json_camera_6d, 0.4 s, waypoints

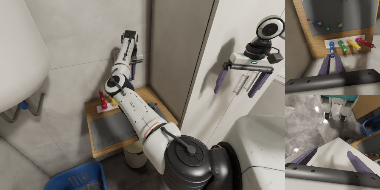R 397 -12 577, 0 77 64, -98 -13 16, 128. L -75 -107 829, -7 66 75, -91 26 -31, 20. Base. Camera 631, 0 -77 -64
{"right": {"position": [0.397, -0.012, 0.577], "rotation": [-0.206, 0.626, -0.752, -0.979, -0.128, 0.161], "gripper": 0.128}, "left": {"position": [-0.075, -0.107, 0.829], "rotation": [0.403, 0.707, -0.581, -0.913, 0.264, -0.312], "gripper": 0.020}, "base": [0.000, 0.000, 0.000]}

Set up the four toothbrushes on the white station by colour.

{"right": {"position": [0.397, -0.012, 0.577], "rotation": [-0.206, 0.627, -0.752, -0.979, -0.128, 0.161], "gripper": 0.128}, "left": {"position": [-0.075, -0.097, 0.837], "rotation": [0.403, 0.706, -0.582, -0.913, 0.264, -0.312], "gripper": 0.012}, "base": [0.000, 0.000, 0.000]}
